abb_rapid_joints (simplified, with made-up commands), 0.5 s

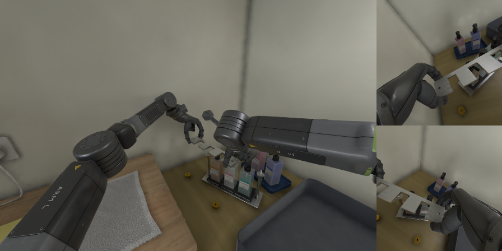R joints 124 -2 -105 73 -102 77 -67, 608 99 963, 14 25 -96, 87 -50 0, 45, tips 15 13 124, 24 73 125, 6 73 125, -10 42 57, -22 41 51. L joints 110 32 -89 36 113 -70 -24, 715 290 963, -8 -13 -99, -87 49 0, 45, tips 15 -15 125, 24 -75 126, 7 -75 125, -10 -42 56, -22 -42 51. Torso joints 177. Base. Head 25 14. Camera 172 44 1292, 82 41 -40, 42 -90 -7
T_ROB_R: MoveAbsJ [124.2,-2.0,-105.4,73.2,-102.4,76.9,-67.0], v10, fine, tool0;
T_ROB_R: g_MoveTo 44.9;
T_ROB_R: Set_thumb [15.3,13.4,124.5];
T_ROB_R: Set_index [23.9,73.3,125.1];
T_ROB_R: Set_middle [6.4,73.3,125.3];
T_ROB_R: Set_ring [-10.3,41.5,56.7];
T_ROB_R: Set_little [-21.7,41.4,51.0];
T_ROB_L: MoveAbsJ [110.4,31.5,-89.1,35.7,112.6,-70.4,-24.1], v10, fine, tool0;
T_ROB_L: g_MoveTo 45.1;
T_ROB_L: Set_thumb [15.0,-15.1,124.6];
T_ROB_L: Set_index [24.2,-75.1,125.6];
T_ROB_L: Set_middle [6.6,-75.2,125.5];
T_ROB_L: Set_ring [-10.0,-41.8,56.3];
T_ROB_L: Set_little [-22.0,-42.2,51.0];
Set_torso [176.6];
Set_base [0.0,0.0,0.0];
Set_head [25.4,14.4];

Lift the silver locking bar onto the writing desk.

T_ROB_R: MoveAbsJ [122.8,-4.0,-103.1,71.7,-104.3,80.2,-65.1], v30, fine, tool0;
T_ROB_R: g_MoveTo 30.4;
T_ROB_R: Set_thumb [16.1,30.8,122.3];
T_ROB_R: Set_index [23.0,65.0,123.5];
T_ROB_R: Set_middle [6.3,65.1,122.7];
T_ROB_R: Set_ring [-10.1,42.4,55.9];
T_ROB_R: Set_little [-21.1,40.9,51.6];
T_ROB_L: MoveAbsJ [110.3,29.5,-88.2,30.3,113.4,-72.8,-29.3], v50, fine, tool0;
T_ROB_L: g_MoveTo 30.1;
T_ROB_L: Set_thumb [17.0,-32.1,121.6];
T_ROB_L: Set_index [23.4,-67.1,124.3];
T_ROB_L: Set_middle [5.7,-66.9,123.4];
T_ROB_L: Set_ring [-10.0,-42.8,55.9];
T_ROB_L: Set_little [-21.7,-42.2,50.8];
Set_base [0.0,-0.1,0.0];
Set_head [25.2,14.4];
